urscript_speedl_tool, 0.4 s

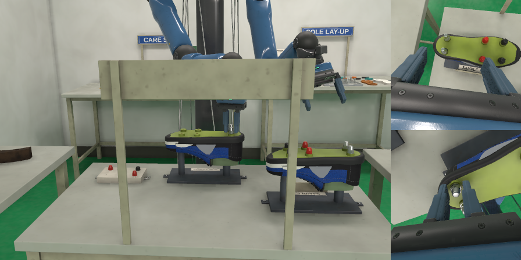R 119 334 1260, 0 100 0, -95 0 31, 25. L 391 219 1126, 14 77 -63, -98 21 5, 94. Base. Camera 1304, 0 26 97, 100 2 0

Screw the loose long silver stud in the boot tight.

speedl(in_tool([0.001, 0.000, 0.001, 0.00, 0.00, 0.00]), a=5) # right
rq_move(232) # right
speedl(in_tool([0.000, 0.000, 0.000, 0.00, 0.00, 0.00]), a=5) # left
rq_move(0) # left
set_base([0.000, 0.000, 0.000])
